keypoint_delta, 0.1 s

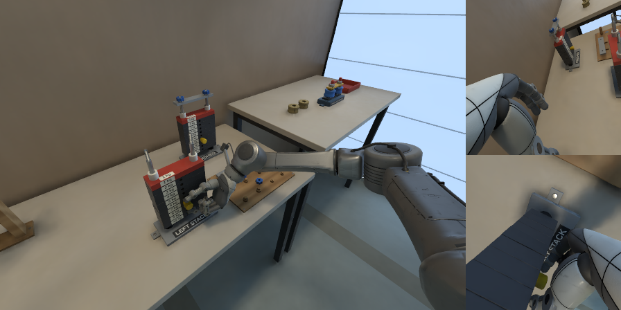R -127 472 396, -87 8 -48, 6 100 6, 24, tips 14 23 134, 16 79 135, 7 47 80, -11 43 71. L -500 200 305, 1 100 -1, -24 0 -97, 62, tips 12 -12 134, 26 -90 135, 7 -90 135, -11 -43 71. Base. Head -11 36. Camera 572, 0 59 81, 100 0 0

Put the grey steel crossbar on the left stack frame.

R519499482499496500500504501t500500500i500500500m500500500r500500500 L500500500502500504499500496t499500500i500500500m500499500r500500500 B500500500
